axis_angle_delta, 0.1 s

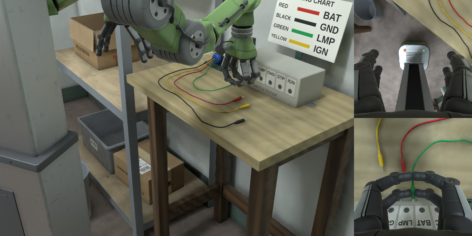R 509 -290 890, 0 0 -100, 51 86 0, 0, tips 18 -7 130, 18 5 130, -18 9 129, -18 -9 129. L 388 24 988, 0 0 -100, 0 -100 0, 126, tips 18 74 147, 18 -74 147, -18 -74 147, -18 74 147. Base. Camera -564 -554 1376, 80 35 -48, 39 -92 -1

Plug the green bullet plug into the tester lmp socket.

right position: 0.6 -2.1 -0.2; rotation: 0.05 0.06 -1.00 1.0; thumb: 0.0 1.8 -1.5; index: 0.0 -2.7 -2.3; middle: 0.0 -2.6 -2.0; ring: 0.0 2.6 -2.0
left position: 0.1 0.0 0.0; rotation: 0.69 0.73 0.00 0.1
base: 0.0 0.0 0.0
